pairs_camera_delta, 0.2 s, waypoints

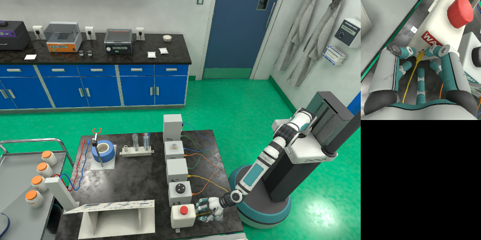R 111 537 1224, -78 52 35, 2 -53 85, 45, tips 0 -31 146, 27 -9 146, 18 25 147, -18 25 147, -29 -10 146. Base. Camera 1330, 8 -70 -71

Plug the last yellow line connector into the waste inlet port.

position x=+10 y=-20 z=-14 rotation rx=+0.1 ry=-0.1 rz=+0.1 grip=+4 thumb thumb_x=+0 thumb_y=-1 thumb_z=+0 index index_x=+6 index_y=-2 index_z=+1 middle middle_x=+2 middle_y=+2 middle_z=+0 ring ring_x=-1 ring_y=+2 ring_z=+0 little little_x=-2 little_y=-1 little_z=+0 | base forward=+1 left=+0 turn_left=-0.1
